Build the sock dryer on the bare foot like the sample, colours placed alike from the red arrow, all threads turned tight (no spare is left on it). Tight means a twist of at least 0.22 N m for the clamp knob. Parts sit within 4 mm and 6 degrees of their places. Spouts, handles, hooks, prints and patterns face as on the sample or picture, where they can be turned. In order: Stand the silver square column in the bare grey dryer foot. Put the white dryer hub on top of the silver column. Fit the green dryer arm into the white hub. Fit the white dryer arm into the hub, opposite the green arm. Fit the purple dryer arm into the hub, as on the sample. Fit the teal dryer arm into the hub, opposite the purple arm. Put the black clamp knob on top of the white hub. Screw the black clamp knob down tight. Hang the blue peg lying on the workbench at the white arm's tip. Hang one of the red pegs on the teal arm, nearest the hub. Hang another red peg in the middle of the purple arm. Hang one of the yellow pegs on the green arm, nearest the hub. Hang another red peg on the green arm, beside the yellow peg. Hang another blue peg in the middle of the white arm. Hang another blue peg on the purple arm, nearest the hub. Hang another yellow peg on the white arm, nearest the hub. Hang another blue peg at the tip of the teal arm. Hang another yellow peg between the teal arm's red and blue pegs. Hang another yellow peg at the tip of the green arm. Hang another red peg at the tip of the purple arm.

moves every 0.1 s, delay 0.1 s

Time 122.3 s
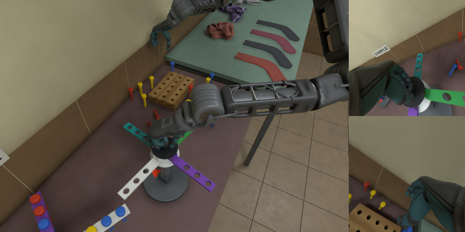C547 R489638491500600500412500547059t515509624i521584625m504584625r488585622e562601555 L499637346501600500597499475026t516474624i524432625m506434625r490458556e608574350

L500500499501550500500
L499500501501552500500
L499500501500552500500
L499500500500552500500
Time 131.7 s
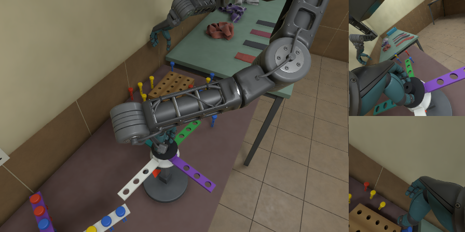C547 R489638491500600500412500547059t515509624i521584625m504584625r488585622e562601555 L499637346500600501451501413037t515479625i524427626m507427626r490458557e563570354

Li500498500r500501505
L500500500500499500500r500501506
L500500500499484500500
L501499500499464501500
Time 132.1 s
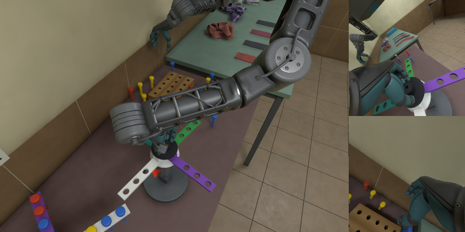C547 R489638491500600500412500547059t515509624i521584625m504584625r488585622e562601555 L499637346500600500457500410040t515481624i524425626m507425626r490460564e565571354

L502500500500451501500r500500501e543508488
L501500500501448500500r500500501
L500500500501448500500
L500499500500448501500
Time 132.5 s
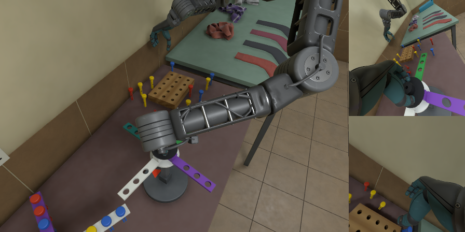C547 R489638491500600500412500547059t515509624i521584625m504584625r488585622e562601555 L499637346501600500524500403040t515481624i524425626m507425626r490460566e582574350

L501500499500448501500
L500500500500448501500
L500500500500449501500
L500499501500450501500e539496501
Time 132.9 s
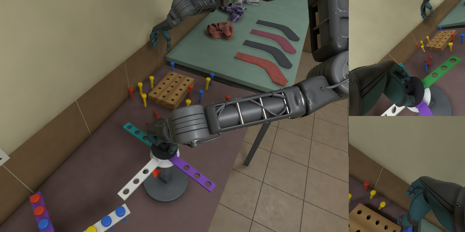C547 R489638491500600500412500547059t515509624i521584625m504584625r488585622e562601555 L499637346501600500581499442040t515481624i524425626m507425626r490460566e602574349

L500499501500451501500e531512513
L499500502500452501500e524529527
L500501501500452501500e516534532
L500501500500450500500
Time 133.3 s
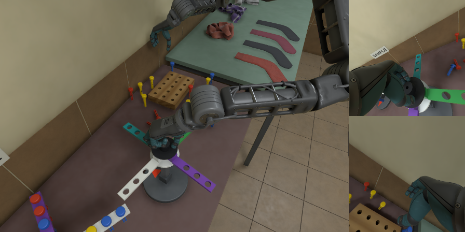C547 R489638491500600500412500547059t515509624i521584625m504584625r488585622e562601555 L499637346501600500600499504040t515481624i524425626m507425626r490460566e612582358

L500500499500448500500
L499500500500448500500
L500500501500448500500
L500501501499448500500
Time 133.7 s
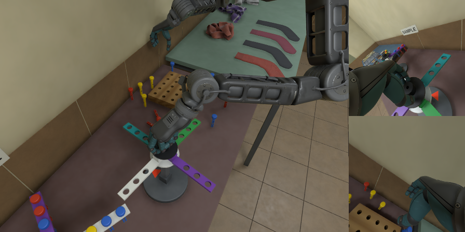C547 R489638491500600500412500547059t515509624i521584625m504584625r488585622e562601555 L499637346500600501573499568040t515481624i524425626m507425626r490460566e608595373

L500501501499447499500
L499501501500448499500
L498500502500448499500
L499500502500448499500e447506527
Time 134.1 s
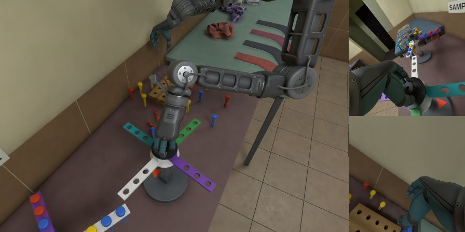C547 R489638491500600500412500547059t515509624i521584625m504584625r488585622e562601555 L499638346499600501510500599040t515481624i524425626m507425626r490460566e591604388

L499500503500459499500e458499514
L499500501500478499500
hold
hold
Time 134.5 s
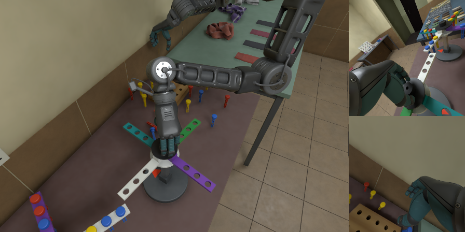C547 R489638491500600500412500547059t515509624i521584625m504584625r488585622e562601555 L499638346500600500473500596040t515481624i524425626m507425626r490460566e580604392

Lt500495500i500506500m500506500
hold
Lt500495500i500507500m500506500
Lt500496500i500506500m500506500
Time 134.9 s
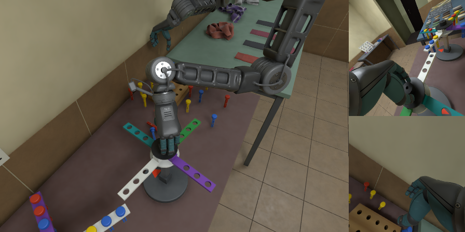C547 R489638491500600500412500547059t515509624i521584625m504584625r488585622e562601555 L499638346500600500473500596030t515476625i524431626m507431626r490460566e580604392

Lt499500500i499502500m500501500
Lt500493498i499504498m499503498r500500499
L500500501t501485496i499507498m499506497r500500497
Lt502480495i499509498m499508497
L500499500500511500500t502482495r500500497
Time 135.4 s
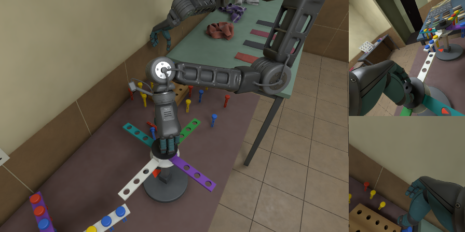C547 R489638491500600500412500547059t515509624i521584625m504584625r488585622e562601555 L499638347500600500473500596026t515474624i524433626m506433625r490460564e580604392

L500500499500530500500t501482495i498510497m500509497r500500497
L501500499500545500500i498511497e545496474
L501500499500551500500r500500497
L501500499500552500500
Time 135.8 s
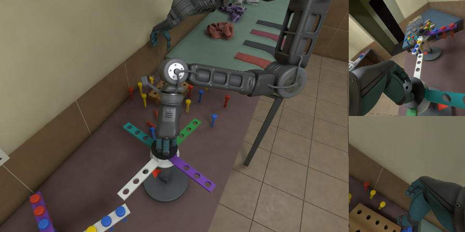C547 R489638491500600500412500547059t515509624i521584625m504584625r488585622e562601555 L499638346501600500525500597025t516474624i524433626m506434625r490460560e595603383

L501500500500552500500r500499497
L501500500500552500500e537471460
L500500499501552500500
L500499499501552500500t499482495r500499498
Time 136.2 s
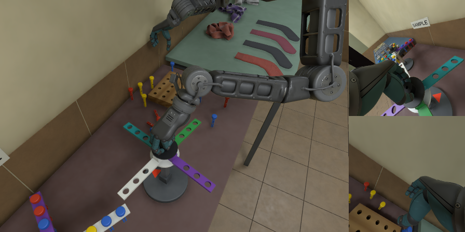C547 R489638491500600500412500547059t515509624i521584625m504584625r488585622e562601555 L499638347501600500582499557025t516474624i524433626m506434625r490459557e609592368

L500499499501552500500
L501500499501551501500
L500499499501549501500
L500499499501547500500e483477478
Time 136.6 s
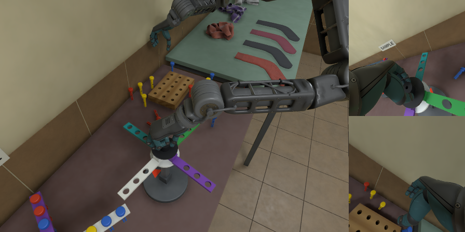C547 R489638491500600500412500547059t515509624i521584625m504584625r488585622e562601555 L499637346501600500600499491025t515474624i524433626m506434625r490458556e611578354

L499500499500548500500
L500499498500549500500
L499500500501551500500
L499500500501552500500
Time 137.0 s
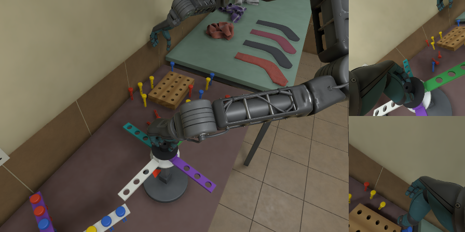C547 R489638491500600500412500547059t515509624i521584625m504584625r488585622e562601555 L499637346500600500573500431025t515474624i524433626m506434625r490458556e599576351

L499499500500552500500
L500499500499552500500
L500500500499552500500
L499500500500551499500
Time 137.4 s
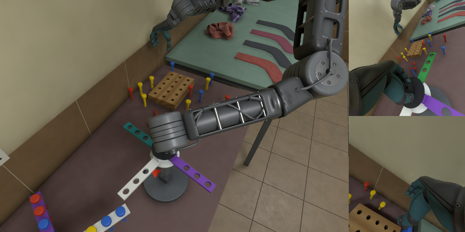C547 R489638491500600500412500547059t515509624i521584625m504584625r488585622e562601555 L499637346499600500510500400025t515474624i524433626m506434625r490458556e579575352

L499499499500550499500
L499499499499544499500
L500499500499528500500
L500500500499512500500
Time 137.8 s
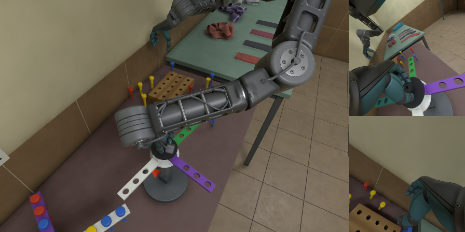C547 R489638491500600500412500547059t515509624i521584625m504584625r488585622e562601555 L499637346500600501454501411025t515474624i524433626m506434625r490458556e565571354

L501500499
hold
hold
L500499500500501500500
hold
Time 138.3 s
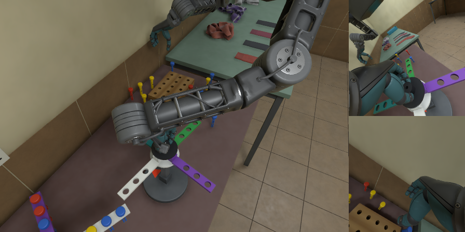C547 R489638491500600500412500547059t515509624i521584625m504584625r488585622e562601555 L499637346500600501452501412025t515474624i524433626m506434625r490458556e564571354

hold
hold
Lt499482495r500499500
hold
L499499499
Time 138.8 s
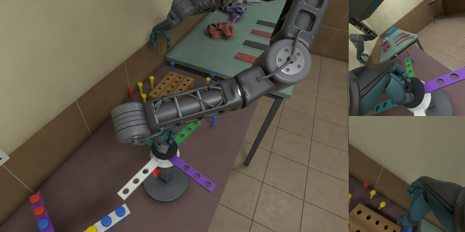C547 R489638491500600500412500547059t515509624i521584625m504584625r488585622e562601555 L499637346500600501451501413025t515474624i524433626m506434625r490457556e564571354

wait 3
Lt499488497i499507498m500505498
Lt500497500i500502500m500501500
Lt500501500i500498500m500499500
L500499500t500503500i500496500m500497500
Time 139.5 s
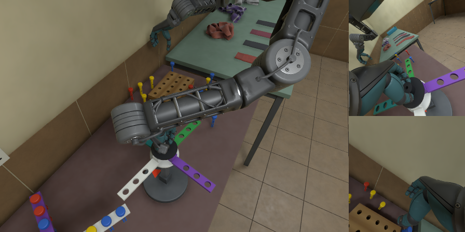C547 R489638491500600500412500547059t515509624i521584625m504584625r488585622e562601555 L499637346500600501451501413028t515475625i524432626m506432626r490457556e564571355

Lt500506500i500493500m500493500r500500501
Lt500506500i500494500m500493500r500502505
Lt500503500i500497500m500496500r500501505
Lr500501505
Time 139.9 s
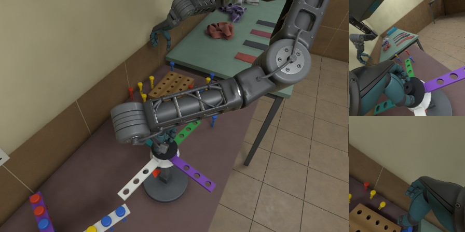C547 R489638491500600500412500547059t515509624i521584625m504584625r488585622e562601555 L499637346500600501451500413041t515481624i524425626m506425625r490458560e564571354

L500500500500494500500r500501505
L500500500500476500500r500501505
L501500500500458500500r500501503
L502500499500450500500e544509490
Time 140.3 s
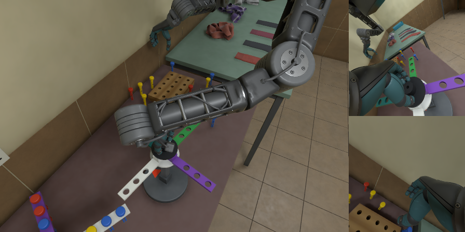C547 R489638491500600500412500547059t515509624i521584625m504584625r488585622e562601555 L499637346500600500478500402040t515481624i524426626m506425625r490460565e570573353

L501499499500449500500
L500499500500449500500
L501500500500448500500
L501501500500448501500
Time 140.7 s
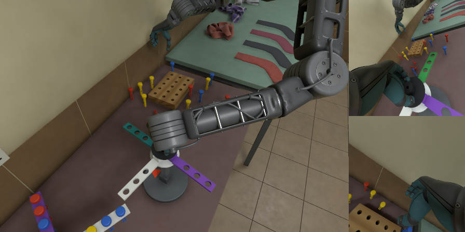C547 R489638491500600500412500547059t515509624i521584625m504584625r488585622e562601555 L499637346501600500547499412040t515481624i524426626m506425625r490460566e589576351

L501500500500449501500e548496497
L500500500500450501500
L500500501501451501500e536500504
L500500501501453501500e529513515
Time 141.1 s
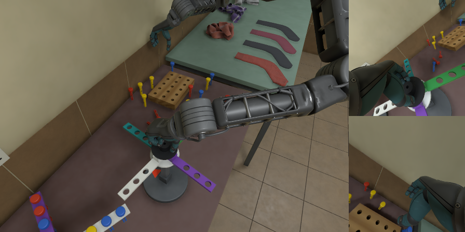C547 R489638491500600500412500547059t515509624i521584625m504584625r488585622e562601555 L499637346501600500592499462040t515481624i524426626m506425625r490460566e606575351

L500500502500453501500
L499500501500453501500e514523523
L499500500500452500500
L500501500500451500500
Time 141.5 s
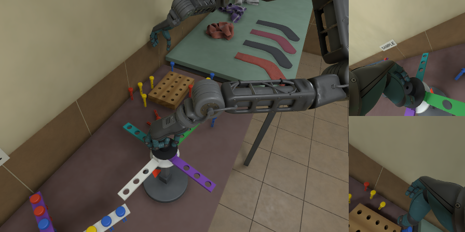C547 R489638491500600500412500547059t515509624i521584625m504584625r488585622e562601555 L499637346501600501597499525040t515481624i524426626m506425625r490460566e612584360

L500500500499449500500
L500501500499448500500
L499500500500448500500
L499500501500449499500
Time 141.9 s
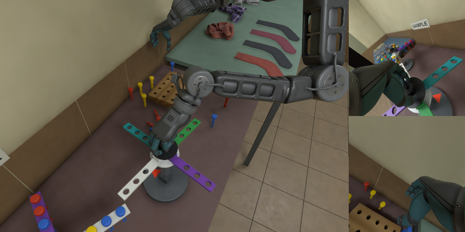C547 R489638491500600500412500547059t515509624i521584625m504584625r488585622e562601555 L499637346499600501558500581040t515481624i524426626m506425625r490460566e604598376

L500500501500449499500
L499501501500449499500e451513531
L499501501500450499500
L499500501500465498500
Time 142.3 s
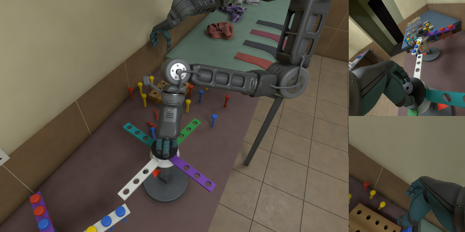C547 R489638491500600500412500547059t515509624i521584625m504584625r488585622e562601555 L499637346499600500492500600040t515481624i524426626m506425625r490460566e586604388

L499500502500484498500
hold
Lt500496500i500505500m501504500
L499500501500500500500t500495500i500507500m501505500
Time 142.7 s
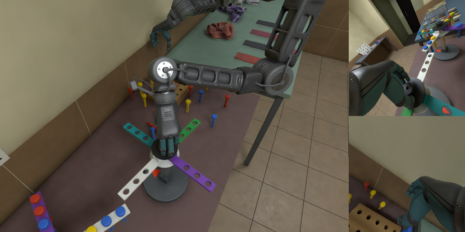C547 R489638491500600500412500547059t515509624i521584625m504584625r488585622e562601555 L499637346500600500478500598038t515480624i524427626m506426625r490460566e581604391

Lt500495500i500507500m500505500
Lt500495500i500506500m500505500
Lt500499500i500502500m500505500
Lt501495499i499505499m500502499
Lt501487497i499508498m500504498r500500498
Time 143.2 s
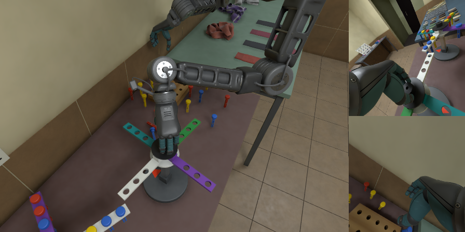C547 R489638491500600500412500547059t515509624i521584625m504584625r488585622e562601555 L499637346500600500478500597028t515476625i524433626m506432625r490460566e581604391

Lt502480495i499510497m499507497r500500497
L500500500500501500500r500500497
L500500499500516500500t502481495i498512497m500509497r500500497
L501500499500535500500m500509497r500500497
L502500499500548500500t501481495r500500497e548492471
